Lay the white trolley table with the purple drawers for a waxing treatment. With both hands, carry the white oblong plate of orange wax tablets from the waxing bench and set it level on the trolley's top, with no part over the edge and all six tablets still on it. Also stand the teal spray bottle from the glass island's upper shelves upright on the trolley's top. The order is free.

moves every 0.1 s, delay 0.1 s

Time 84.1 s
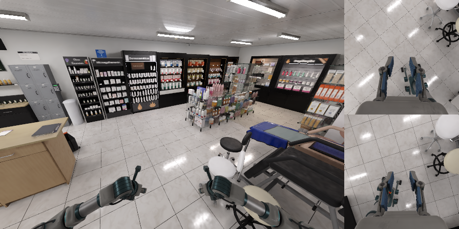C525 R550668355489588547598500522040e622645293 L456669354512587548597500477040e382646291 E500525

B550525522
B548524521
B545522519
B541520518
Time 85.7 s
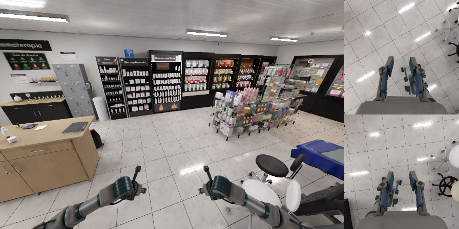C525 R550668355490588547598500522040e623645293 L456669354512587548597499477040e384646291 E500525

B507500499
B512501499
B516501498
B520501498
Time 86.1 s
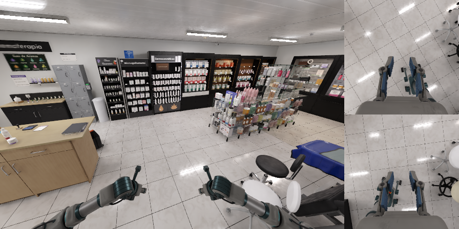C525 R550668356489587547598500522040e622645295 L455669355512587549597500477040e382646293 E500525

B525501498
B529501497
B533501496
B537501496
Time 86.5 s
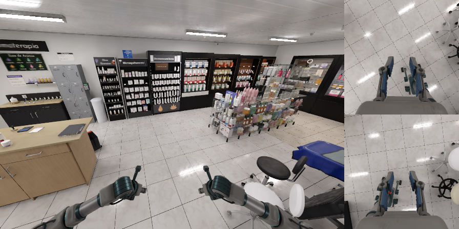C525 R550668355489587547598500522040e622645294 L456669355512587548597500477040e383646292 E500525

B541501496
B545501495
B548502494
B551502494
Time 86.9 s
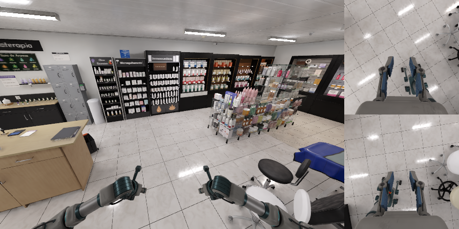C525 R550668355489588547598500522040e622645297 L456669355512587548597500477040e383646295 E500525

B554502495
B558502494
B560502493
B562502493
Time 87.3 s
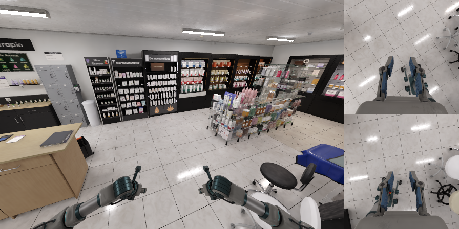C525 R550668355489587547598500522040e622645294 L456669355512587548597500477040e383646292 E500525

B565502493
B567502493
B569503493
B571503493
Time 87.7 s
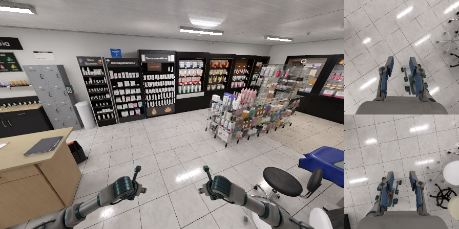C525 R550668355489588547598500522040e622645294 L456669355512587548597500477040e383646292 E500525

B572502492
B572502492
B574503492
B575503492
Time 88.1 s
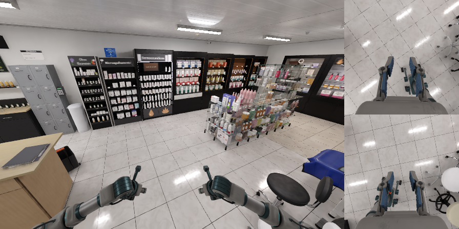C525 R550668355489588547598500522040e622645294 L456669354512587548597500477040e383646291 E500525

B575502492
B576502492
B575502492
B574503492
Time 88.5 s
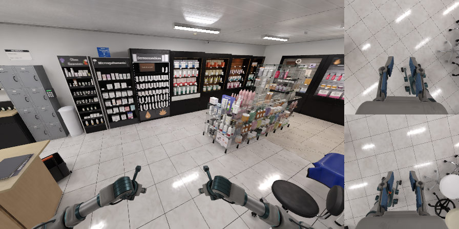C525 R550668355489588547598500522040e622645294 L456669354512587548597500477040e383646291 E500525

B573503493
B573502493
B571502492
B570502492
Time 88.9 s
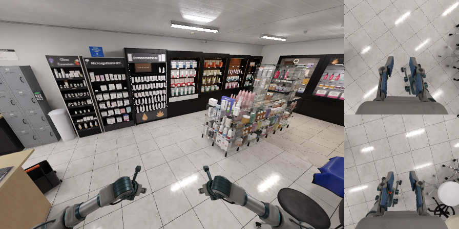C525 R550668355489588547598500522040e623645297 L456669354512587548597500477040e383646295 E500525

B568502493
B565502493
B564502493
B563502493
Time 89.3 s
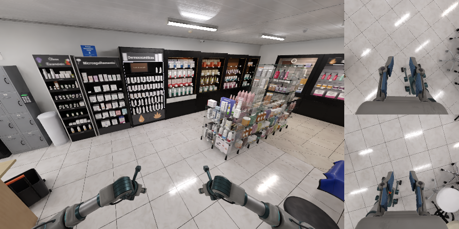C525 R550668355489588547598500522040e622645297 L456669354512587548597500477040e383646295 E500525

B559502494
B556502494
B554502494
B549502495
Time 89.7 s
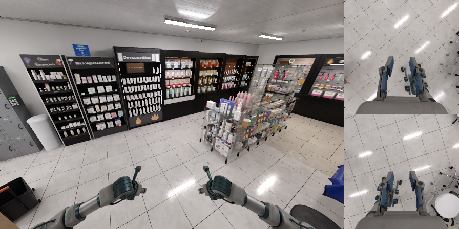C525 R550668355489588547598500522040e622645295 L456669354512587548597500477040e383646294 E500525

B547502495
B543502495
B540502496
B536501496
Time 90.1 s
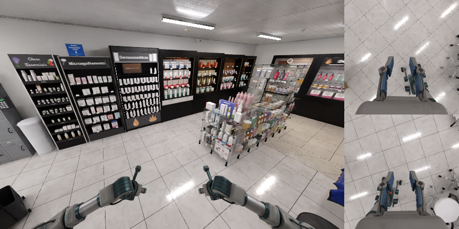C525 R550668355489588547598500522040e622645293 L456669354512587548597500477040e383646291 E500525

B531501497
B527501497
B523501497
B519500498
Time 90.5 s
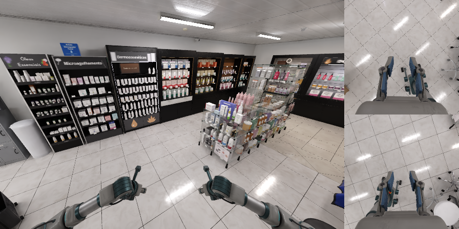C525 R550668355489588547598500522040e622645293 L456669354512587548597500477040e383646291 E500525

B515500499
B511500499
B506501499
B503501499
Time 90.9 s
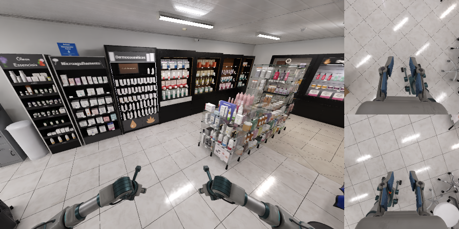C525 R550668355489588547598500522040e622645293 L456669354512587548597500477040e383646291 E500525

B504500497
B509500494
B515501490
L501500503500500500500 B521501485
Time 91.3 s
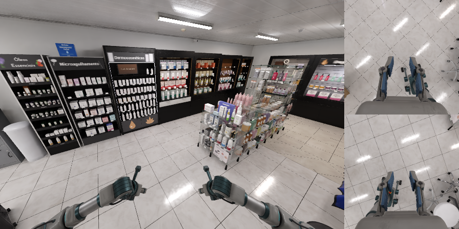C525 R550668356489587548598500522040e622645295 L456669355512587549597500477040e383646293 E500525

B527501481
B532502478
L500499499 B538502474
B542502470
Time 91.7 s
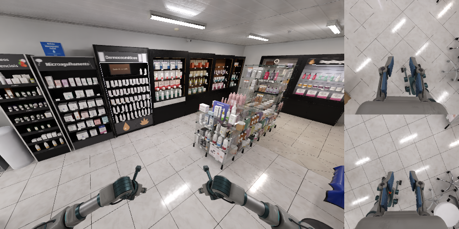C525 R550668355489588547598500522040e623645295 L456669355512587549597500477040e383646296 E500525

B547502467
B552502464
B557501461
B559501459
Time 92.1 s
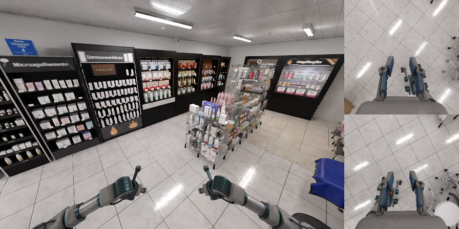C525 R550668356490587547598500522040e624645296 L456669355512587549597500477040e384646297 E500525

B563502456
B566502453
B568502452
B569502452
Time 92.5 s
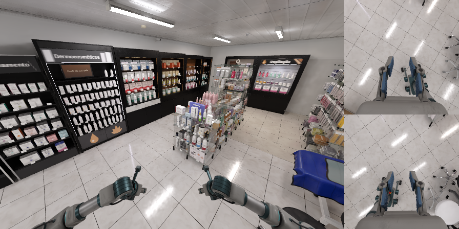C525 R550668355490587547598500522040e623645294 L456669355512587549597500477040e383646292 E500525

B572502450
B572501450
B574501449
B573501449
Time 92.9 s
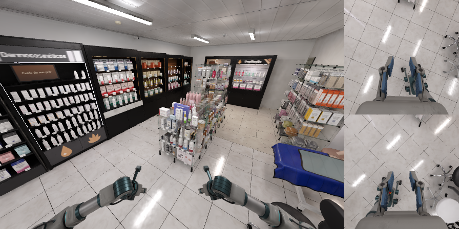C525 R551668355490588547598500522040e624645294 L456669354512587549597499477040e384646292 E500525

B572502449
B571502450
B569502452
B568501452
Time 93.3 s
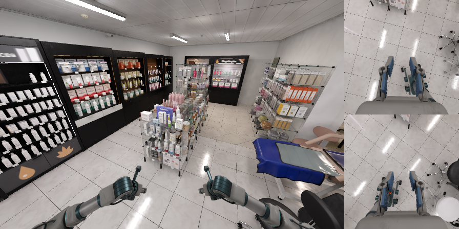C525 R551668355489588547598500522040e624645294 L456669354512587548597500477040e385646297 E500525

B566501454
B564502456
B561502458
B556502460
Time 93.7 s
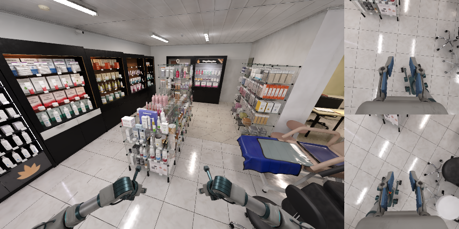C525 R551668355489588547598500522040e623645293 L456669354512587548597500477040e384646291 E500525

B552502463
B548502467
B543501470
B539501473
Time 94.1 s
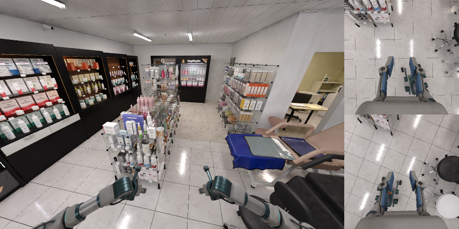C525 R550668355489588547598500522040e624645294 L456669354512587548597500477040e384646294 E500525

B533502477
B527502481
B521501485
B516501489
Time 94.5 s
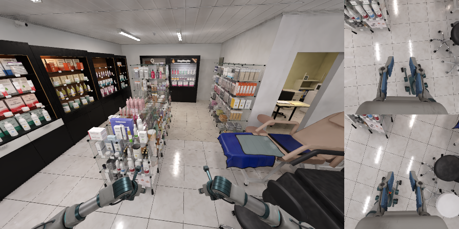C525 R550668354489588547598500522040e622645293 L456669354512587548597500477040e383646292 E500525

B510501493
hold
hold
hold
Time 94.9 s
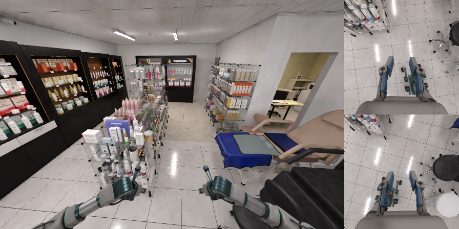C525 R550668354489588547598500522040e622645292 L456669354512587548597500477040e382646290 E500525

hold
hold
hold
L497494501501500500503
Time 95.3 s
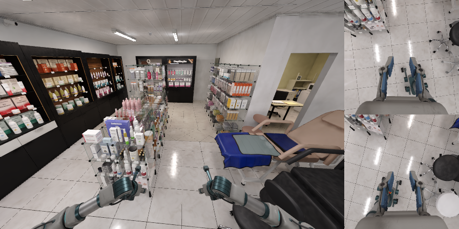C525 R550668355489588547598500522040e622645294 L456669354512587549597500477040e383646291 E500525

L493487501503499500504
L486477503506498499500
L481468506509498498500
L476461508511497498500
